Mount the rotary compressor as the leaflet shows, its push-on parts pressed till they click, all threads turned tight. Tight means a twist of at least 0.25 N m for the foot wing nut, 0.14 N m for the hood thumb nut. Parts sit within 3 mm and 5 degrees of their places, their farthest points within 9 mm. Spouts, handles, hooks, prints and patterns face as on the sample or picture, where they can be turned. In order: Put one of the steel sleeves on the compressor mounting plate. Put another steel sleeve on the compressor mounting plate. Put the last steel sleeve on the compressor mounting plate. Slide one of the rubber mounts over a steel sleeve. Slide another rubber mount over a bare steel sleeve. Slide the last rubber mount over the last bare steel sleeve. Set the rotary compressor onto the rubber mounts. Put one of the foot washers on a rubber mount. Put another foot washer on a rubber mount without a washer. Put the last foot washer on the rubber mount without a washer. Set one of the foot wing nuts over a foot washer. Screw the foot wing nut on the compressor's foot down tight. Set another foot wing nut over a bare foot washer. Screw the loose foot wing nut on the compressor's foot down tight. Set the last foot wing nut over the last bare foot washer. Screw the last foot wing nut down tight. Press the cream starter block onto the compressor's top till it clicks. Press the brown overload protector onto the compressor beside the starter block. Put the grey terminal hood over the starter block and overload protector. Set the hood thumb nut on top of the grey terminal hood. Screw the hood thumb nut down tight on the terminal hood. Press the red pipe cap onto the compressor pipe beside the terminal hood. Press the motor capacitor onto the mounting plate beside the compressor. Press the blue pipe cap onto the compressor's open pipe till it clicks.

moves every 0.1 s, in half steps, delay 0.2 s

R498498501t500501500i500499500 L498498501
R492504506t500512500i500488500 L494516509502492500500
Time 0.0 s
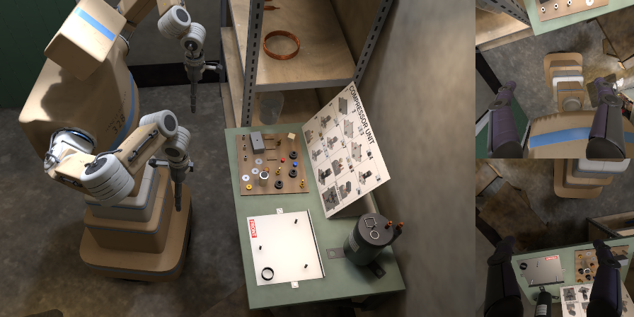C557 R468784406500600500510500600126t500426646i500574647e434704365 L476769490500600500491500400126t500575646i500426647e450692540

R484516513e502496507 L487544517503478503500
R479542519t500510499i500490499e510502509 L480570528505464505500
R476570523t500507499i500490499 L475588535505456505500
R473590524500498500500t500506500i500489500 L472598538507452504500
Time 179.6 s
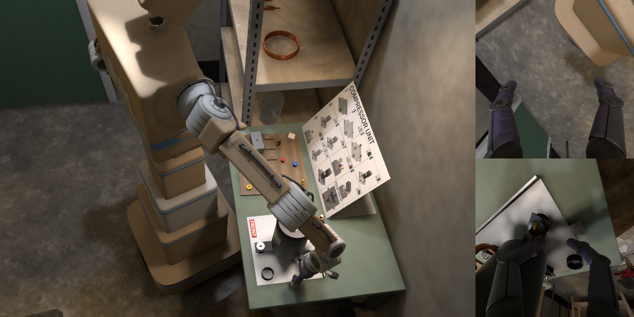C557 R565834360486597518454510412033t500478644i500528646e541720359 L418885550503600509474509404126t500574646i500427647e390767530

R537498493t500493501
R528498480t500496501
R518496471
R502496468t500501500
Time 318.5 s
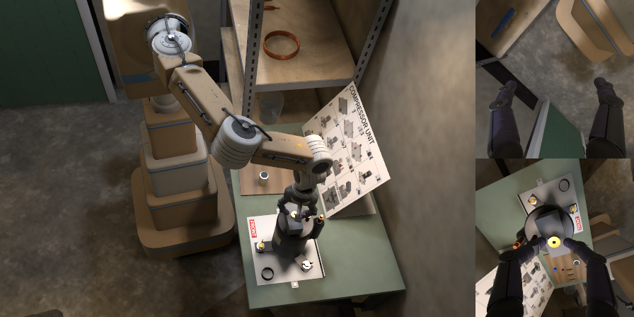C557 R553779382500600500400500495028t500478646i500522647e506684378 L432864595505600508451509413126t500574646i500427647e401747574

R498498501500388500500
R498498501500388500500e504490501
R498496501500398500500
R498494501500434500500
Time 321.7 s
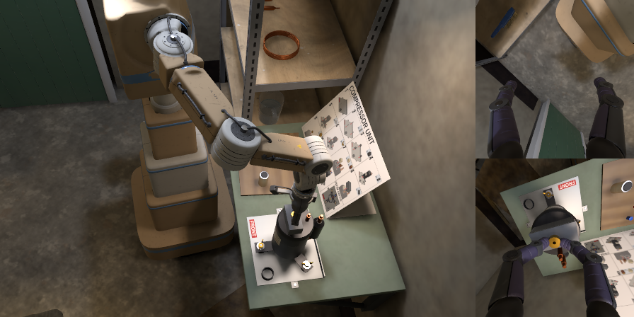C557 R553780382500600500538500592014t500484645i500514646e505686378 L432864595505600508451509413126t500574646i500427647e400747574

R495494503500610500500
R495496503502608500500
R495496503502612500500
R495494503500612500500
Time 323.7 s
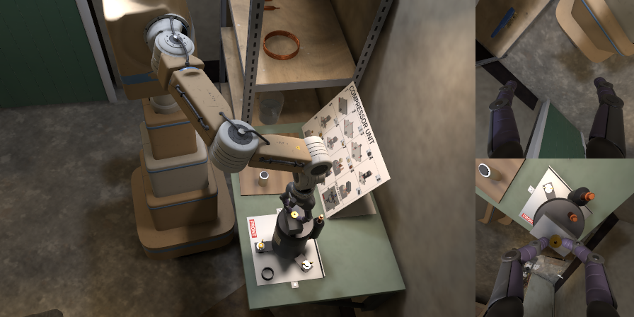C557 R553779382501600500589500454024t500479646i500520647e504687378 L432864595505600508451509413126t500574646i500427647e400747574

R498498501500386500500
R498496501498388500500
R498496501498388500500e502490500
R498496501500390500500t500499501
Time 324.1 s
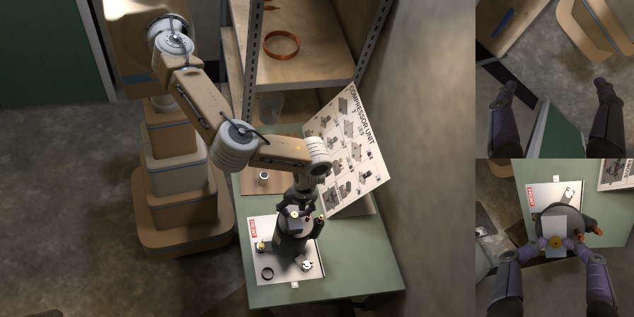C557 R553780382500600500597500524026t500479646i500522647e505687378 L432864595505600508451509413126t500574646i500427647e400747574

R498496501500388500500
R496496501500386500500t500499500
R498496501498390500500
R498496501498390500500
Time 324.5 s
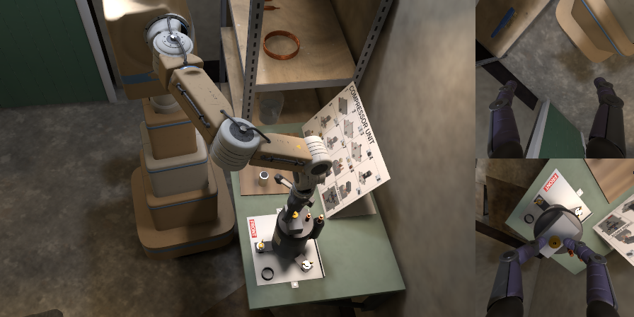C557 R553780382500600500539499592028t500478646i500522647e505686378 L432864595505600508451509413126t500574646i500427647e400747574

R498496501500386500500
R498496501500388500500
R498496501498390500500
R497496503498388500500
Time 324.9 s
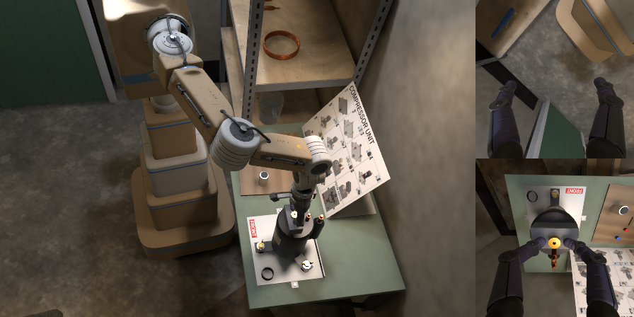C557 R553780381500600500470500595028t500477646i500522647e505686378 L432864595505600508451509413126t500574646i500427647e400747574

R497498503500390500500e504490501
R498498501500388500500
R498496501500390500500
R496496501500386500500
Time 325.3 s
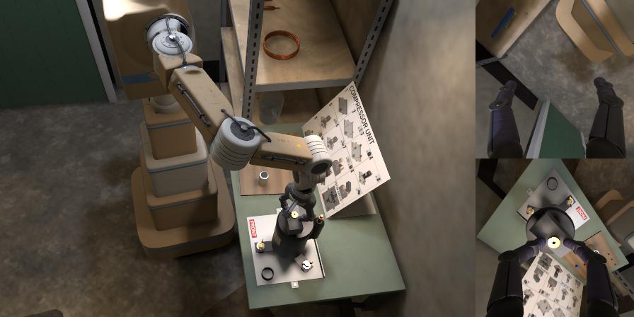C557 R553780382500600500410500544028t500477646i500522647e506684378 L432864595505600508451509413126t500574646i500427647e400747574

R498496501500390500500
R498496501500390500500
R498496501500388498500
R498496501500386498500
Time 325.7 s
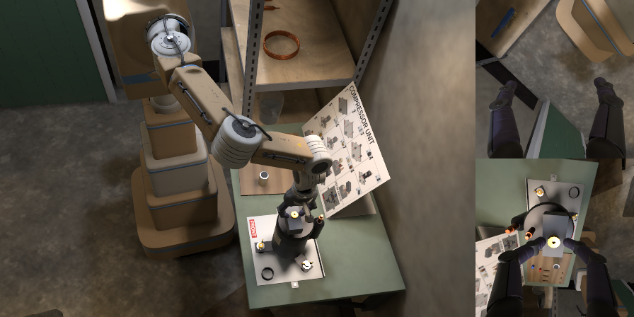C557 R553780382500600500411500455028t500477646i500522647e506684379 L432864595505600508451509413126t500574646i500427647e400747574

R498496501498396500500
R498496501498434500500
hold
hold
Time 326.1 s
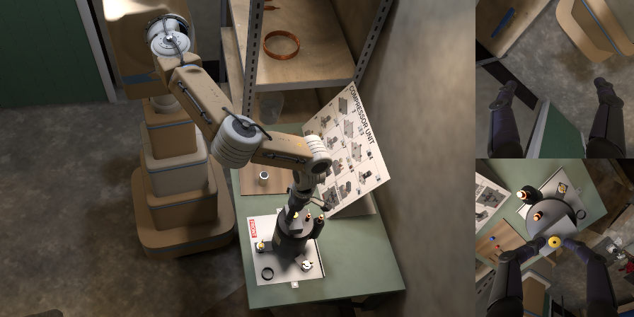C557 R553780382500600500457500409028t500477646i500522647e506684378 L432864595505600508451509413126t500574646i500427647e400747574

hold
R497498503500462500500t500505500i500494500
R497498503500430500500e504492501
R498496501500448500500t500505500i500494500
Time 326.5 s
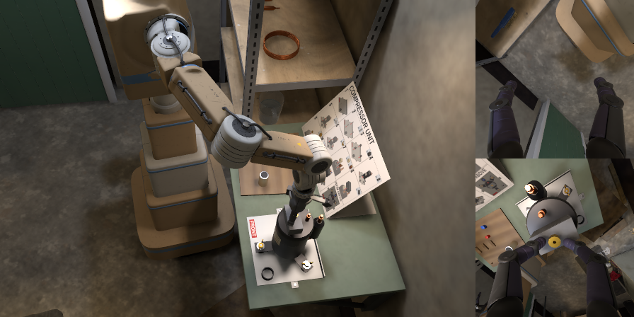C557 R553780382500600500464500407028t500477646i500522647e506684378 L432864595505600508451509413126t500574646i500427647e400747574

R498496501500496500500t500505500i500494499
R498496501500546500500t500505500i500499499
R498496501500584500500t500507497i500487495
R498498501500600500500t500521489i500465481
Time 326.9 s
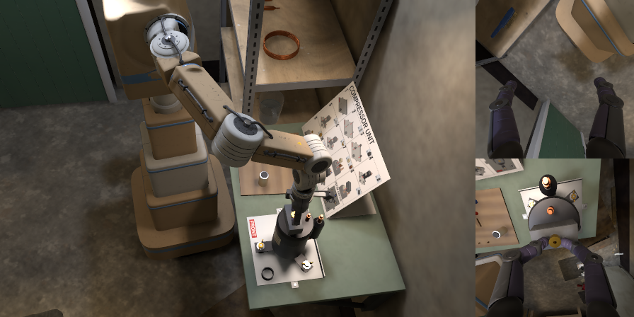C557 R553780382500600500486500401017t500483646i500517647e506683379 L432864595505600508451509413126t500574646i500427647e400747574

R498496501500606500500t500534478i500451463
R498496501500604500500t500536475i500449458
R498496501500604500500t500537475i500449458
R496494501500604500500
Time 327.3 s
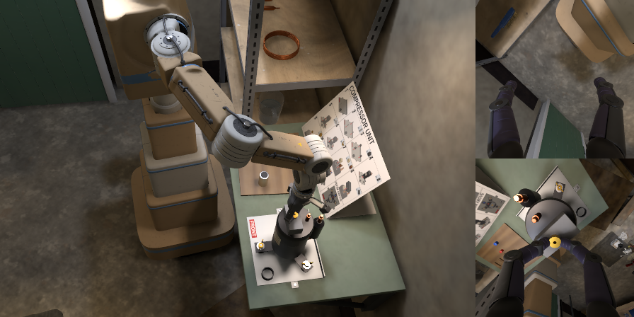C557 R553780382500600500424500436012t500485645i500514646e506684379 L432864595505600508451509413126t500574646i500427647e400747574

R496494501500606500500t500536476
R496494501498606500500
R496494501498606500500e500496500
R496494501500604500500
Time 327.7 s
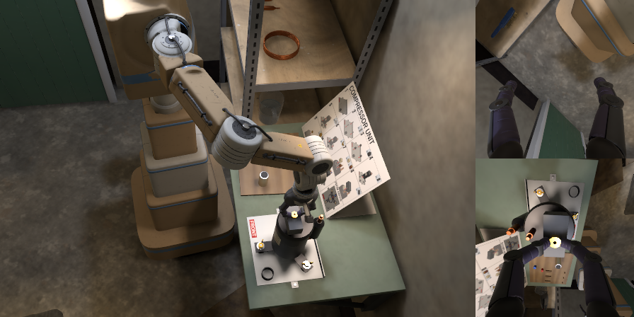C557 R553780382500600500401500516012t500486645i500514646e506685378 L432864595505600508451509413126t500574646i500427647e400747574

R496494501500606500500
R493494502500604500500
R493494502500606500500
R493494502500606500500
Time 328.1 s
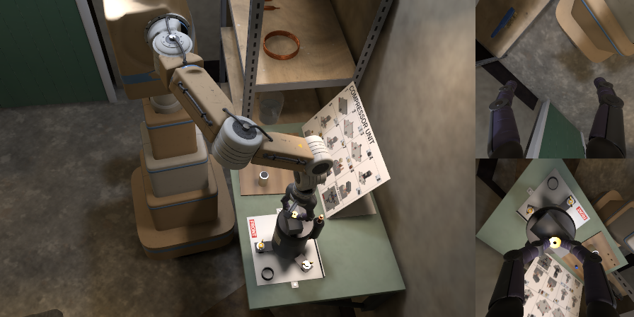C557 R553780382500600500433500574012t500486645i500514646e506685378 L432864595505600508451509413126t500574646i500427647e401747574

R493494502500604500500
R493494502500604500500
R495494503500606500500
R495494503500604500500
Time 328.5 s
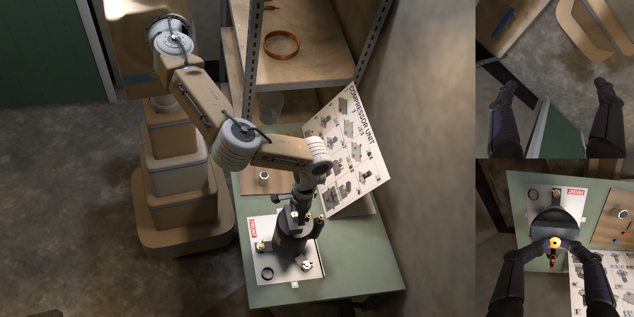C557 R553780381500600500503500600012t500486645i500514646e505686378 L432864595505600508451509413126t500574646i500427647e401747574

R495494505500606500500
R495494505500606500500e502496500
R495494505500606500500
R495494505500606500500
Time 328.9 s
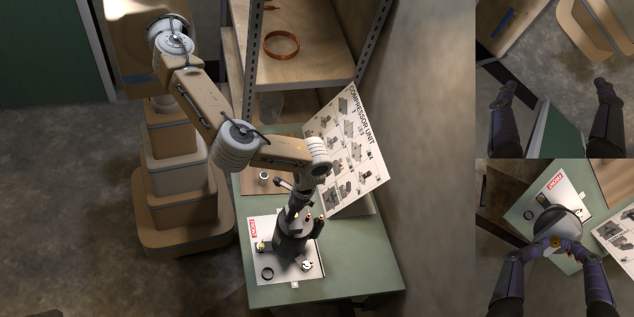C557 R553780381500600500571500570012t500486645i500514646e505686378 L432864595505600508451509413126t500574646i500427647e401747574

R495494505502598500500
R497494503502560500500
R497494505500522500500
R497494505
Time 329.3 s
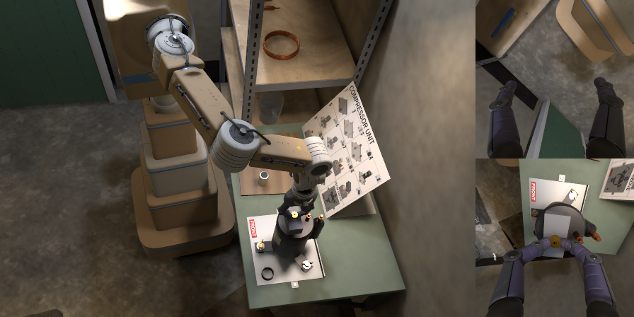C557 R553780381500600500600500506012t500486645i500514646e505687378 L432864595505600508451509413126t500574646i500427647e401747574

R497494503500500500500
hold
R497494505500504500500
R497494505500530500500
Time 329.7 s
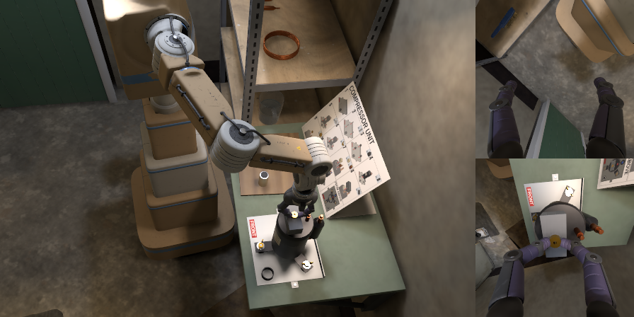C557 R553780381500600500600500501012t500486645i500514646e505687378 L432864595505600508451509413126t500574646i500427647e401747575

R497494503500558500500
R497494503500574500500
R497494505500576500500
R497494503500578500500
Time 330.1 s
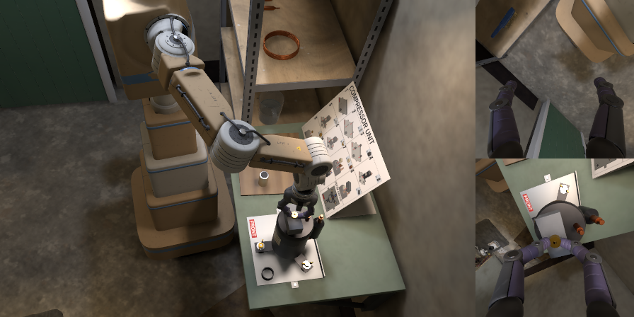C557 R553780381500600500591500459012t500486645i500514646e505687378 L432864595505600508451509413126t500574646i500427647e401747574

R497494503500572500500
R497494503500544498500
R497494503500518498500
hold
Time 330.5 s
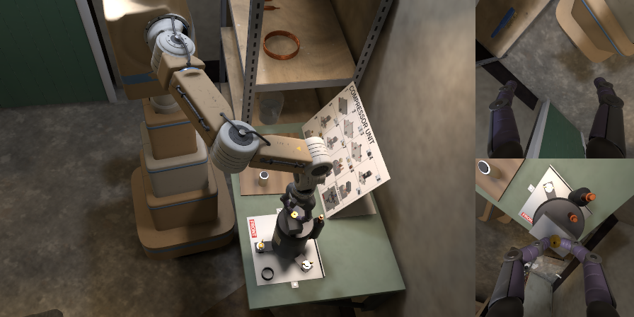C557 R553780381500600500569499427012t500486645i500515646e504688378 L432864595505600508451509413126t500574646i500427647e401747574

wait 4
R497492503t500520490i500469484
Rt500501500i500499500
R497490503t500498500i500502500
R497488503t500496500i500503500
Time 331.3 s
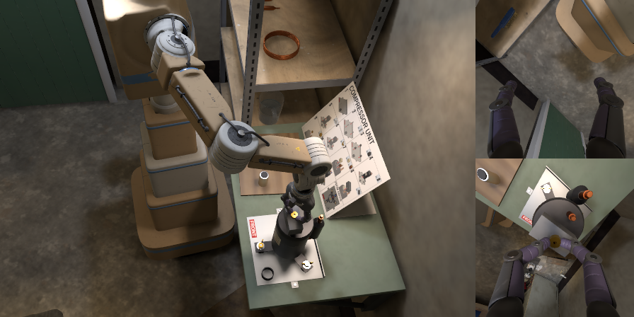C557 R553780381501600500568499426013t500486645i500515647e504688378 L432864595505600508451509413126t500574646i500427647e401747574

R498478501t500494500i500504499
R497468503i500504499
R494462515500496498500
R489468534500490498500
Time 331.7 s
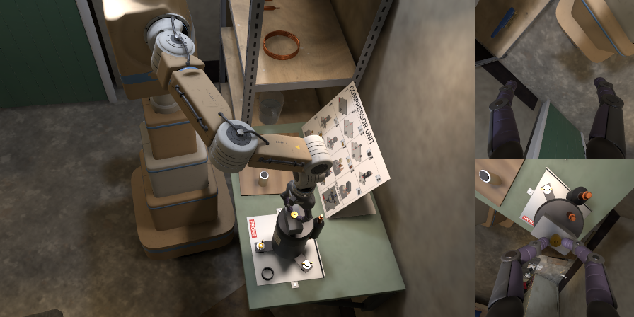C557 R553776382501600500567499426025t500479646i500521646e504687377 L432864595505600508451509413126t500574646i500427647e401747574

R487494561501482496500
R486524581501476496500
R483544591501474496500e520512511
R484554589500474498500i500499500e532518521
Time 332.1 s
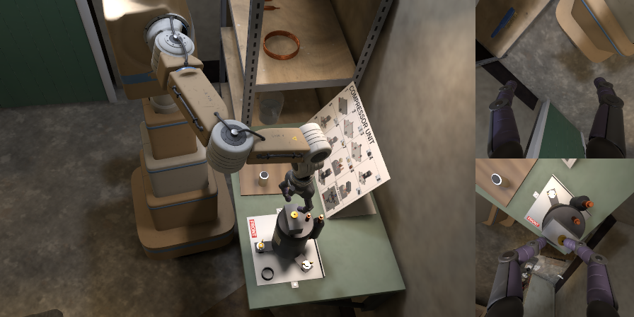C557 R551774391503600500574498433028t500478646i500522646e503687377 L432864595505600508451509413126t500574646i500427647e401747574

R487556583500476502500e540524529
R487562581499476504500
R488566578499476504500
R488570571500476502500
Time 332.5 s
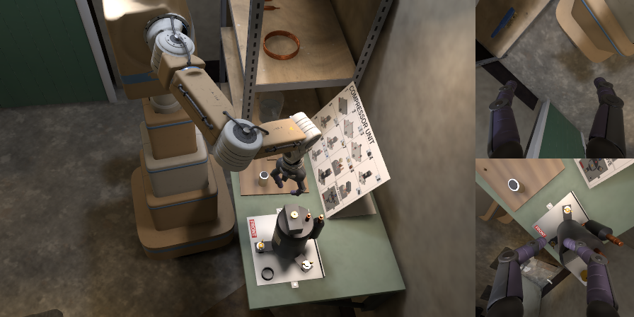C557 R549786409503600500585498448027t500478646i500522646e511692383 L432864595505600508451509413126t500574646i500427647e400747574

R489568565500478500500
R489564561500480500500
R489558553500482500500
R491548543500486500500
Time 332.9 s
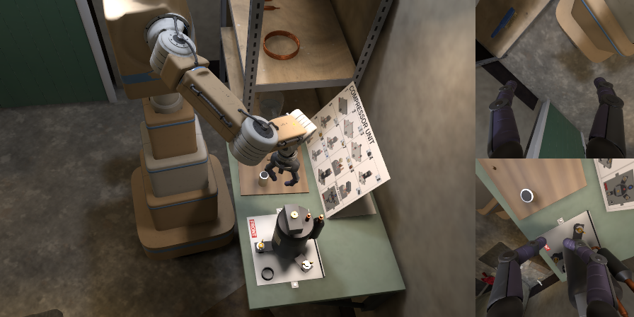C557 R547803425501600500593499464027t500478646i500521646e518701393 L432864595505600508451509413126t500574646i500427647e400747574

R493538535500490500500
R495528528502492500500
R496514516
hold
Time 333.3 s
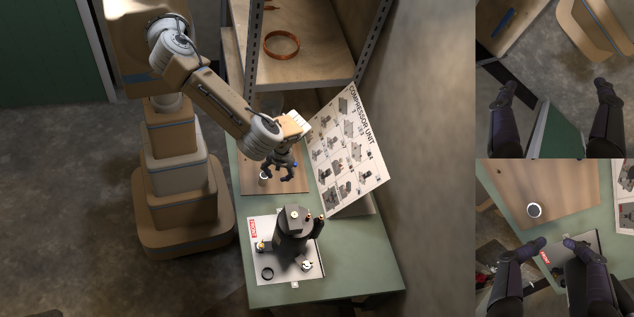C557 R546812432500600500596500472027t500478646i500521646e521707399 L432864595505600508451509413126t500574646i500427647e400747574

hold
hold
hold
hold
R498496500
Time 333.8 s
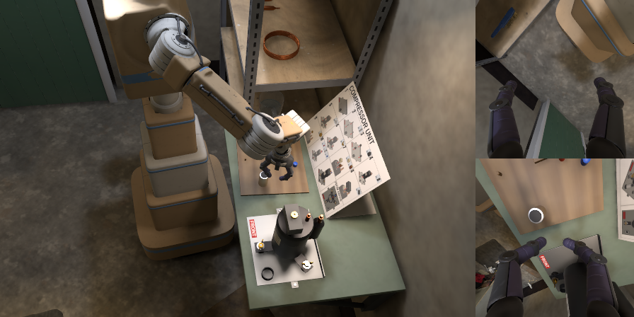C557 R545813434500600500596500473027t500478646i500521646e521708400 L432864595505600508451509413126t500574646i500427647e400747574

hold
hold
R498498500
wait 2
B499495509
B497486524
B495477541
B494470553
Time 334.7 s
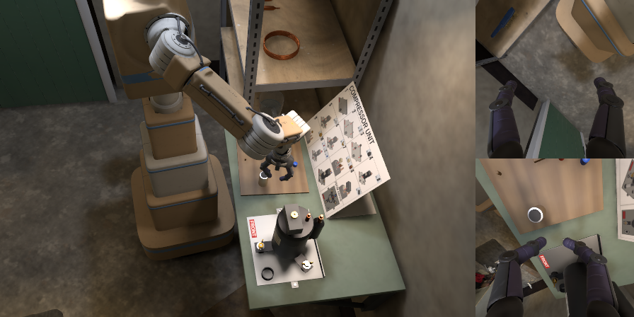C557 R547813434500600500597500475027t500478646i500521646e525708399 L431865594505600507453509412126t500574646i500427647e398747570

B493464564
B492461569
B493462569
B493465564
